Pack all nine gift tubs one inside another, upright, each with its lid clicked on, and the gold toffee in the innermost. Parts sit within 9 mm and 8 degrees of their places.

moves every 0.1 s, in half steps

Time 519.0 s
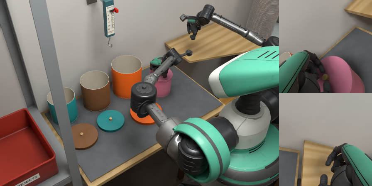C543 R571712585499600505483494598011t517529606i518566608m506543574r490540566l478539560e651690524 L532747549497600505550505413011t517471606i517434607m507456574r490460566l479461560e509693448

Li500504500
Li500505500
Li500505500
hold
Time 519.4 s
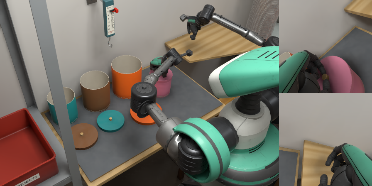C543 R571712585499600505483494598011t517529606i518566608m506543574r490540566l478539560e651690524 L532747549497600505550505413004t517467606i518440608m507456574r490460566l479461560e509694448

Lt500504500i500502500
Lt501499499i501503498m500500499r500500499
Lt501494497i501506496m500500497r500500497l501500497
Lt502490496i502509495
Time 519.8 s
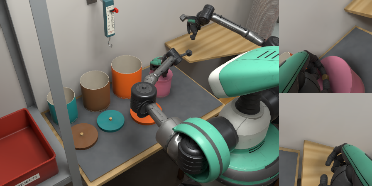C543 R571712585499600505483494598011t517529606i518566608m506543574r490540566l478539560e651690524 L532747549497600505550505413003t518467605i518442607m507456572r490460564l479461558e509694448

Lt501491496m500500497r500500497
L499488498t501490496i502510495m500500497r500500497l501500497
L499476496m500500497r500500497
L493464486500498500500t501490495i502511494m500500497r500500497
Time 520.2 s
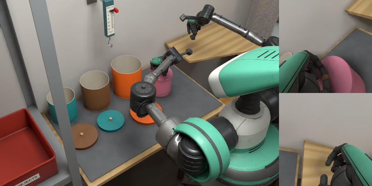C543 R571712585499600505483494598011t517529606i518566608m506543574r490540566l478539560e651690524 L532745549497600504550505413002t518466606i519442608m507456569r490460561l479461555e509693448

L487460469i502511494m500500497r500500497l500500498
L479454452500496500500
L472454438500494500500m500500497r500499498l500499498e444472456
L465452425500494500500e439470447
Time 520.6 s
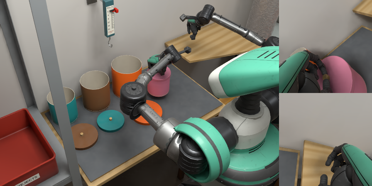C543 R571712585499600505483494598011t517529606i518566608m506543574r490540566l478539560e651690524 L527736538497600505553506415002t518466606i520443608m507456565r491460558l479460553e500688442

L460454417497494499500t501489494m500500497r499499498e438474439
L457452414497492499500e443476435
L456456412497492499500m500499498r500499499l500499499e445478428
L455456414500490500500e451480428
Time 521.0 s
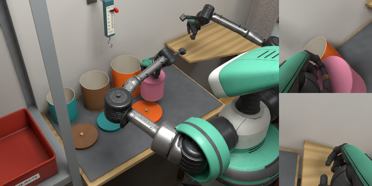C543 R571712585499600505483494598011t517529606i518566608m506543574r490540566l478539560e651690524 L518727520497600505557506418002t518466606i520442608m507455563r490459557l479459552e487684428

L452458417498490501500e458484430
L449456421498490501500r499498499l500499499e464482428
L445456424497490499500e467486425
L443458429499490498500e471490425
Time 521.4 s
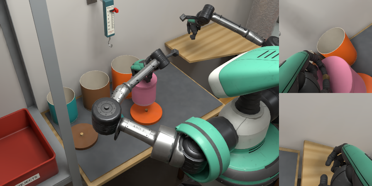C543 R571712585499600505483494598011t517529606i518566608m506543574r490540566l478539560e651690524 L507719504497600505563506422002t518466606i520442608m507455562r490457556l478458551e479681413

L441460436498490501500e477492430
L440462445498490501500e484488438
L438458452498490501500
L440466457499492498500
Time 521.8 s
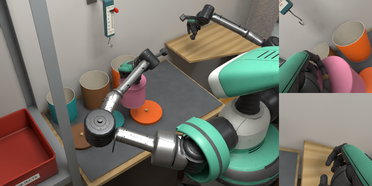C543 R571712585499600505483494598011t517529606i518566608m506543574r490540566l478539560e651690524 L495712493496600504568505427002t518466606i520442608m507455562r490457556l478458551e475679399

L439464464500492500500
L434466470500490500500
L433468473498490501500
L431468480498492501500
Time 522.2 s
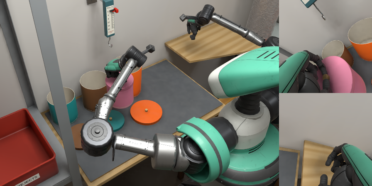C543 R570712585499600505483494598011t517529606i518566608m506543574r490540566l478539560e651690524 L481706487496600503573505431002t517466606i520442608m507455562r490457556l478458551e474679390

L429468485500492500500
L425468493501490502500e501490485
L420470496501490502500
L414472503501490502500
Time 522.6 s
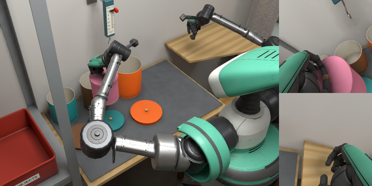C543 R571712585499600506483494598011t517529606i518566608m506543574r490540566l478539560e651689524 L465699486496600503577505436002t517466606i520442608m507455562r490457556l478458551e474677387

L409476507500490500500
L405476513500490500500
L402478518501490502500
L400486523501490502500t503489494
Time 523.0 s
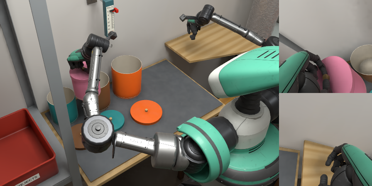C543 R570712585499600506483494598011t517529606i518566608m506543574r490540566l478539560e651690524 L445695489496600503581504442002t517466606i520442608m507455562r490457556l478458551e475677391

L401492527501490502500
L404500530501492502500e512492551
L407508531501492504500e515492554
L418520527501492504500
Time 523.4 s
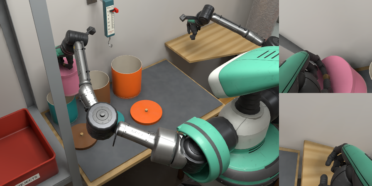C543 R570712585499600506483494598011t517529606i518566608m506543574r490540566l478539560e651690524 L425697494496600502584504447002t519466606i520442608m507455562r490457556l478458551e477675403

L434534523501494502500
L453542517501496502500
L468546511501496504500
L483544506
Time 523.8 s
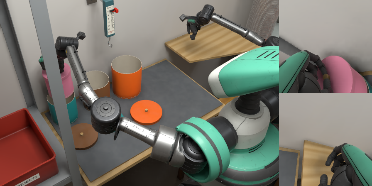C543 R570712585499600505483494598011t517529606i518566608m506543574r490540566l478539560e651690524 L415706498496600502586505449002t519466606i520442608m507455562r490457556l478458551e479678411

L493536505503498501500
L499520503
hold
hold
